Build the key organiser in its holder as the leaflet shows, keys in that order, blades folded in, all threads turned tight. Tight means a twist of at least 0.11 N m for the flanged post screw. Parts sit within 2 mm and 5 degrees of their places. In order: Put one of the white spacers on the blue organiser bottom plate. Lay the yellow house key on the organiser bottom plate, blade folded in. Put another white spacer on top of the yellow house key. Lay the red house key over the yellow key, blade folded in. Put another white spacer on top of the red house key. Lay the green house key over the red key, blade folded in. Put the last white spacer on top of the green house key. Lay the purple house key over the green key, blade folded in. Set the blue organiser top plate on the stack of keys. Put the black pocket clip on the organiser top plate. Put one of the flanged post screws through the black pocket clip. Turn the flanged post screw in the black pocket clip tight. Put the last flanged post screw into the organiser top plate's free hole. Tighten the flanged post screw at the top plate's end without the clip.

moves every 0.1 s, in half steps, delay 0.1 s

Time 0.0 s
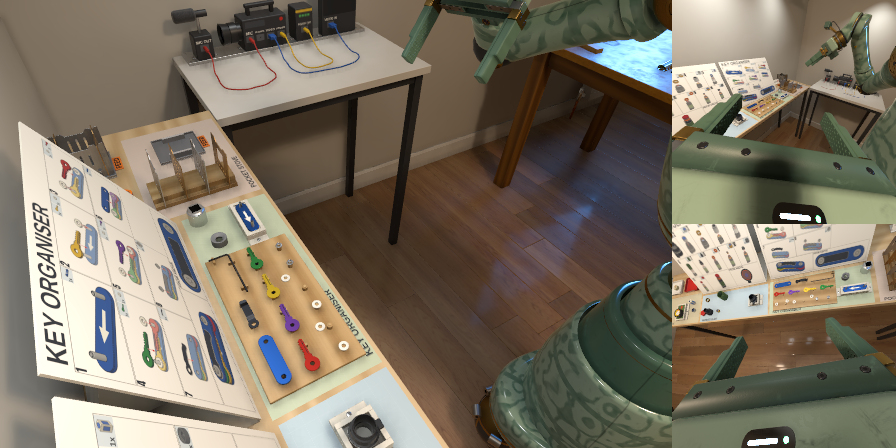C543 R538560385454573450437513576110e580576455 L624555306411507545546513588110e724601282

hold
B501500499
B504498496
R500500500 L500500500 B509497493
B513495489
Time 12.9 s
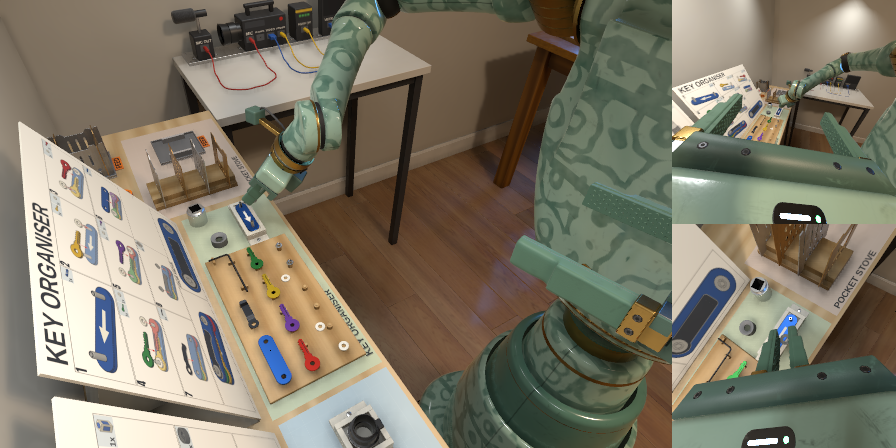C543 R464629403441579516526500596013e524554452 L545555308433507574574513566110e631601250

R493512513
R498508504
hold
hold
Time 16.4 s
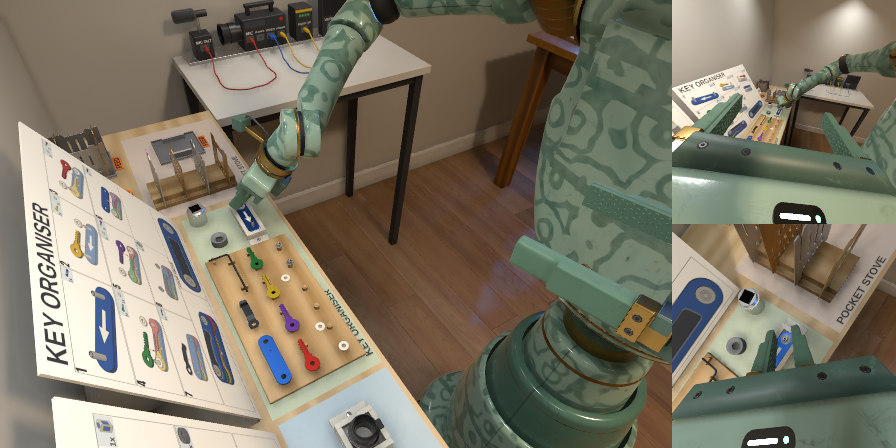C543 R458635406441579516526500596021e523556451 L545555308433507574574513566110e631601250

R515476465500510500500
R524478444500516502512e476516468
R533482427502520502500
R536486415502522502500
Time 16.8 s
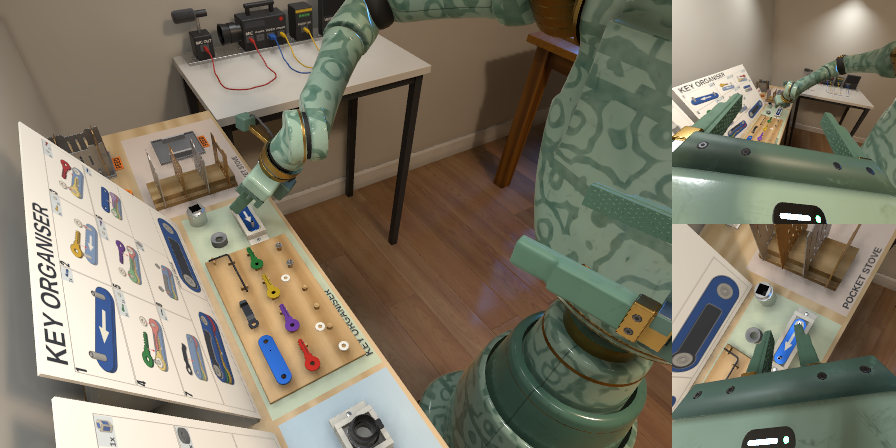C543 R462630397442579521535500594033e521557448 L545555309433507574574513566110e631601250

R538490413500524502500
R540498413500526502500
R539508411502524502500
R537514411502524502500
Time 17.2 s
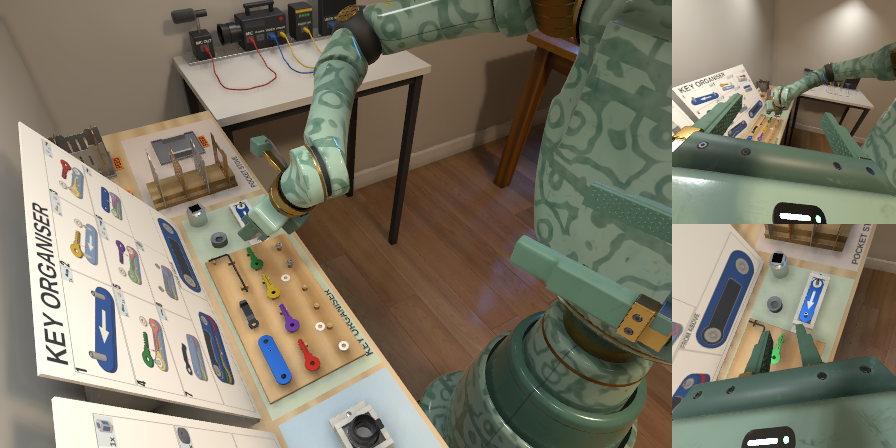C543 R470628378446578532551500586033e514566432 L545555309433507574574513566110e631602250

R538518415502524502500
R534518425500520500500
R526518442500516500500
R517516463500512502500
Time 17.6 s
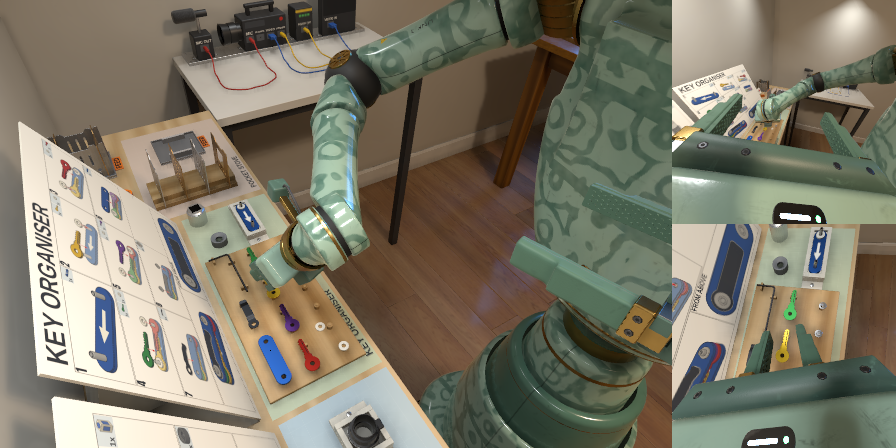C543 R477632360451577541564500577033e511576411 L545555308433507574574513566110e631602250

R511512481
R506508494
hold
R500500500
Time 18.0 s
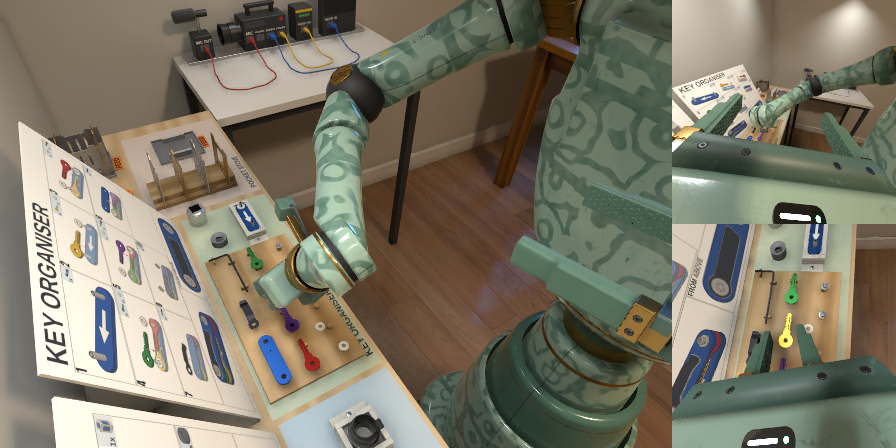C543 R479635357452577543567500574033e512578404 L545555308433507574574513566110e631602250

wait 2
R500504500
R498508500
R498512500
R500514500
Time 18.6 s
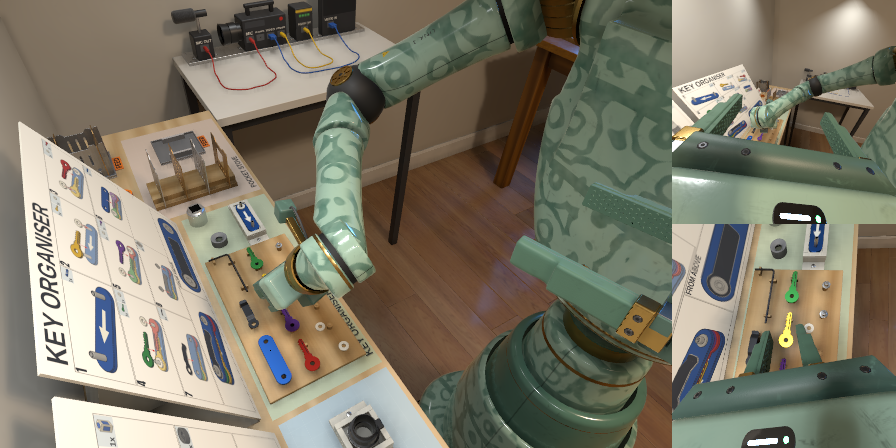C543 R479636356452577543567500574033e512579404 L545555308433507574574513566110e631602250

R500512500
R502508500
hold
hold
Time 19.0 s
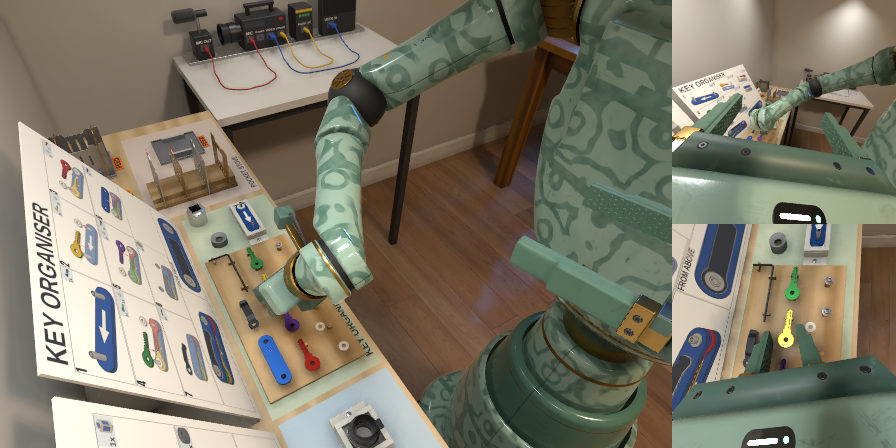C543 R479639356452577543567500574033e512580403 L545555308433507574574513566110e631602250

R500498502500500500483
hold
R500500500
hold
